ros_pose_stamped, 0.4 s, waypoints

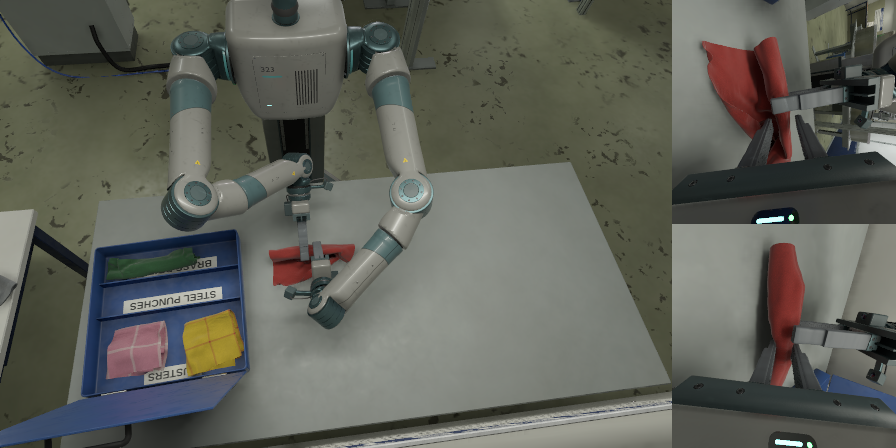R 510 -3 927, 74 0 -68, 68 1 74, 27. L 516 35 940, -81 -1 -58, -58 0 81, 42. Base. Camera 980 -5 2045, -45 8 -89, 11 99 4
right_pose: {position: {x: 0.5101, y: -0.0030, z: 0.9271}, orientation: {x: 0.645, y: 0.650, z: 0.284, w: 0.285}}
right_gripper: {position: 0.0272}
left_pose: {position: {x: 0.5156, y: 0.0349, z: 0.9397}, orientation: {x: 0.631, y: -0.626, z: -0.322, w: 0.324}}
left_gripper: {position: 0.0422}
base: {forward: 0.0000, left: 0.0000, turn_left: 0.000}

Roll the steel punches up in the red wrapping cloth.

right_pose: {position: {x: 0.5095, y: -0.0030, z: 0.9289}, orientation: {x: 0.658, y: 0.662, z: 0.254, w: 0.255}}
right_gripper: {position: 0.0185}
left_pose: {position: {x: 0.5407, y: 0.0688, z: 0.9668}, orientation: {x: 0.657, y: -0.654, z: -0.265, w: 0.265}}
base: {forward: 0.0000, left: 0.0001, turn_left: 0.000}
